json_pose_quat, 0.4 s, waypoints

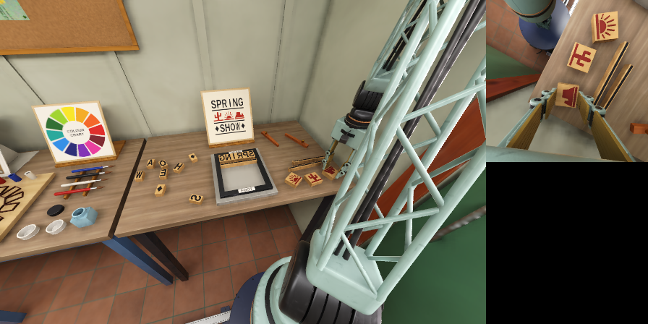R 313 -461 40, 0 0 -100, 100 7 0, 55. Base. Head -29 43. Camera 53 169 584, 64 -36 -68, -49 -87 0
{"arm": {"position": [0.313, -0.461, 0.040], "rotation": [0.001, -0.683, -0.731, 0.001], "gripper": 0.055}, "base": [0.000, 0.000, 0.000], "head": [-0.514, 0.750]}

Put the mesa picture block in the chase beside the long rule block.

{"arm": {"position": [0.318, -0.451, 0.088], "rotation": [0.001, -0.631, -0.775, 0.000], "gripper": 0.047}, "head": [-0.512, 0.751]}
